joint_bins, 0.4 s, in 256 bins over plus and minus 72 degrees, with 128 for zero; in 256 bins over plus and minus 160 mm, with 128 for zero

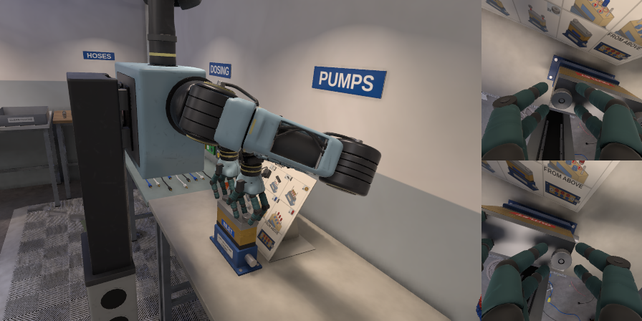R joints 71 36 -99 133 -116 86 -10, 271 -72 976, 0 0 -100, 34 -94 0, 37, tips 19 -27 131, 19 27 131, -19 26 131, -19 -27 131. L joints 78 33 -105 132 -112 81 30, 271 64 976, -1 0 -100, 31 -95 0, 37, tips 18 27 131, 19 -27 131, -19 -27 131, -19 27 131. Torso joints 806. Base. Camera -144 -723 1410, 48 82 -32, 87 -49 5

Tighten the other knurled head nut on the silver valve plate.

132 131 124 132 128 125 88 85 128 128 128 128 128 128 128 128 128 128 128 128 125 126 129 129 126 130 147 85 128 128 128 128 128 128 128 128 128 128 128 128 128 128 128 128
